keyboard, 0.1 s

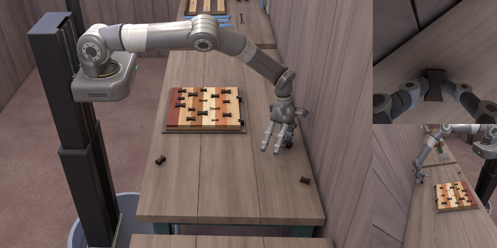R 372 1048 1260, 11 97 -21, -68 -7 -73, 16, tips 0 -20 176, 30 124 157, 0 19 178, -30 125 157. Base. Camera 1077, -3 60 80, 100 4 0

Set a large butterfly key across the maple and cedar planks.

> x16 thumb 0 2 0 middle 0 -2 0
